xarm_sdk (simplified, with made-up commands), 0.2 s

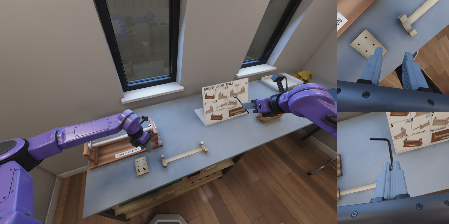R 532 -347 396, 68 18 -71, 25 -97 0, 3. L 449 115 174, -6 -23 -97, -49 -84 23, 35. Base. Head 0 45. Camera 132 0 758, 71 0 -71, 0 -100 0
right.set_servo_cartesian([532.2, -346.6, 396.1, 179.8, -45.0, 14.9])
right.set_gripper_position(27)
left.set_servo_cartesian([449.0, 114.8, 174.3, 166.6, -3.9, -29.1])
left.set_gripper_position(319)
base.move(0.0, 0.0, 0.0)
head.move(0.0, 45.0)

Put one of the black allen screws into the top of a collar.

right.set_servo_cartesian([532.2, -346.6, 396.2, 179.8, -45.0, 14.9])
right.set_gripper_position(2)
left.set_servo_cartesian([427.9, 136.9, 119.9, 162.9, -5.5, -33.9])
base.move(-0.1, 0.0, 0.0)
